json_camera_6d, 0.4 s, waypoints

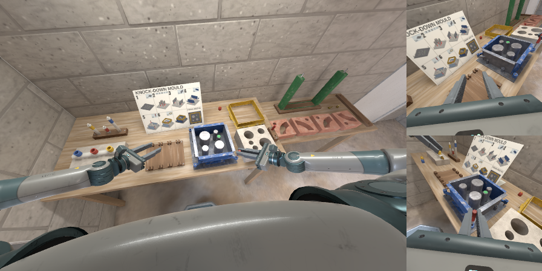R 200 89 743, -68 -7 73, 56 -70 45, 13. L -255 63 707, 43 -27 86, 85 44 -28, 50. Base. Head -9 57. Camera 1617, 0 -54 -84
{"right": {"position": [0.200, 0.089, 0.743], "rotation": [-0.479, -0.711, -0.515, 0.557, -0.700, 0.447], "gripper": 0.013}, "left": {"position": [-0.255, 0.063, 0.707], "rotation": [0.299, -0.856, -0.422, 0.853, 0.438, -0.285], "gripper": 0.050}, "base": [0.000, 0.000, 0.000], "head": [-0.152, 0.998]}

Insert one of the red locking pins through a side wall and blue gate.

{"right": {"position": [0.201, 0.089, 0.744], "rotation": [-0.479, -0.713, -0.513, 0.558, -0.698, 0.448], "gripper": 0.000}, "left": {"position": [-0.254, 0.064, 0.708], "rotation": [0.299, -0.856, -0.421, 0.853, 0.438, -0.285], "gripper": 0.050}, "base": [0.000, 0.000, 0.000], "head": [-0.150, 0.997]}
